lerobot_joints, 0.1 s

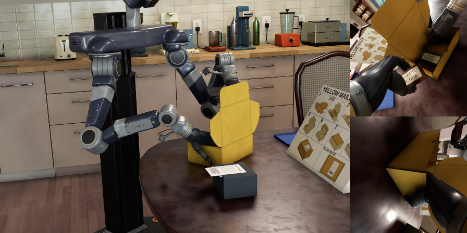R joints 55 34 -80 102 45 -58 -76, 515 -98 772, 67 -9 -74, -1 99 -13, 5, tips 12 37 123, 21 57 124, 4 57 124, -12 56 121, -28 57 109. L joints 46 35 -46 123 41 -102 2, 429 167 893, 2 -3 -100, -89 46 -3, 47, tips 15 -16 125, 23 -78 125, 6 -77 125, -10 -43 56, -22 -42 51. Torso joints 485. Base. Camera 1571 -1430 1368, -66 71 -24, 74 67 -4
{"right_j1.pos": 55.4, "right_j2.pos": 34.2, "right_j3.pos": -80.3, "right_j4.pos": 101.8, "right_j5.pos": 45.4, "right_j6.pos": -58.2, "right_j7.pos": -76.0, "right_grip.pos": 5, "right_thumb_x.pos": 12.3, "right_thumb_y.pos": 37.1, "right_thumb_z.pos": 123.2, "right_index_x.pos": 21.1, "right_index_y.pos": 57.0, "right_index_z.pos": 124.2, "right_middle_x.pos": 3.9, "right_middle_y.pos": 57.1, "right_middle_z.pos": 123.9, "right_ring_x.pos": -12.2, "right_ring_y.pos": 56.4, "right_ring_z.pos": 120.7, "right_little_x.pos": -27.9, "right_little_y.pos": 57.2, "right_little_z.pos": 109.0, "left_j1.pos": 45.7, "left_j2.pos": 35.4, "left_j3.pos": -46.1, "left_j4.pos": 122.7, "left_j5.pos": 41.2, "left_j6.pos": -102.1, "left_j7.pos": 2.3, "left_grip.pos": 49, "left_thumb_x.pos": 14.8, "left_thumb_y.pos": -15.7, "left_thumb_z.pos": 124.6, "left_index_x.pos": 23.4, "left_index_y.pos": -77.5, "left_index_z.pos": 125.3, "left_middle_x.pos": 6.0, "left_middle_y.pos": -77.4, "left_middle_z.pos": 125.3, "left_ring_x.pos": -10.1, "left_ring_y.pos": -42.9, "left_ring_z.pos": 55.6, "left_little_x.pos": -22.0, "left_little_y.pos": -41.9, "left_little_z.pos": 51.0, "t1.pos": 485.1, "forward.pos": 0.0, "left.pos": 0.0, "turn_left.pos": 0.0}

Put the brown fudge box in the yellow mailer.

{"right_j1.pos": 56.4, "right_j2.pos": 33.3, "right_j3.pos": -81.3, "right_j4.pos": 100.6, "right_j5.pos": 45.2, "right_j6.pos": -56.9, "right_j7.pos": -77.7, "right_grip.pos": 0, "right_thumb_x.pos": 16.9, "right_thumb_y.pos": 53.4, "right_thumb_z.pos": 117.4, "right_index_x.pos": 20.4, "right_index_y.pos": 48.8, "right_index_z.pos": 121.4, "right_middle_x.pos": 4.2, "right_middle_y.pos": 55.4, "right_middle_z.pos": 123.2, "right_ring_x.pos": -12.1, "right_ring_y.pos": 56.0, "right_ring_z.pos": 120.6, "right_little_x.pos": -27.8, "right_little_y.pos": 57.4, "right_little_z.pos": 109.0, "left_j1.pos": 42.9, "left_j2.pos": 37.2, "left_j3.pos": -46.3, "left_j4.pos": 121.4, "left_j5.pos": 46.3, "left_j6.pos": -101.7, "left_j7.pos": -1.8, "left_grip.pos": 33, "left_thumb_x.pos": 15.2, "left_thumb_y.pos": -27.7, "left_thumb_z.pos": 122.4, "left_index_x.pos": 22.8, "left_index_y.pos": -71.7, "left_index_z.pos": 124.5, "left_middle_x.pos": 6.0, "left_middle_y.pos": -71.6, "left_middle_z.pos": 124.2, "left_ring_x.pos": -10.2, "left_ring_y.pos": -43.2, "left_ring_z.pos": 55.4, "left_little_x.pos": -21.6, "left_little_y.pos": -41.9, "left_little_z.pos": 51.2, "t1.pos": 484.4, "forward.pos": 0.0, "left.pos": -0.1, "turn_left.pos": 0.0}
